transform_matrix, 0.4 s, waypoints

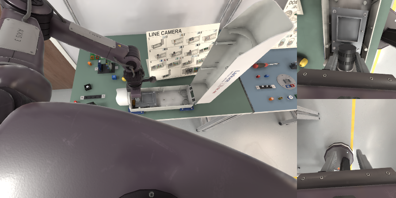R 109 -540 1054, -1 0 -100, -87 -50 0, 50. L 382 186 944, 0 0 -100, -91 -42 0, 41. Base. Head 20 66. Camera 109 19 1599, 38 14 -91, 34 -94 0
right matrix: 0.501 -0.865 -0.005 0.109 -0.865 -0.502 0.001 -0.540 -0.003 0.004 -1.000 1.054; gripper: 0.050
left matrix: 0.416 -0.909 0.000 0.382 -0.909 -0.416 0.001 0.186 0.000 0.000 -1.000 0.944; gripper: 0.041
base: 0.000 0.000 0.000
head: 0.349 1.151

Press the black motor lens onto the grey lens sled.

right matrix: 0.500 -0.866 -0.007 0.108 -0.866 -0.500 0.007 -0.540 -0.010 0.003 -1.000 1.054
left matrix: 0.420 -0.908 -0.005 0.381 -0.908 -0.420 -0.004 0.186 0.001 0.006 -1.000 0.936; gripper: 0.032
